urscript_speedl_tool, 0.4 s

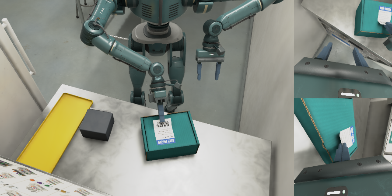R 54 891 551, 12 62 -77, 9 -78 -62, 0. L 257 812 717, 0 87 -49, -100 0 -1, 66. Base. Camera 1005, -1 80 60, 100 1 0

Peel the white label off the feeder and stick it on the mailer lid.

speedl(in_tool([0.001, 0.000, 0.001, 0.01, 0.00, 0.00]), a=5) # right
rq_move(220) # right
speedl(in_tool([0.000, 0.000, 0.000, 0.00, 0.00, 0.00]), a=5) # left
rq_move(103) # left
set_base([0.000, 0.000, 0.000])
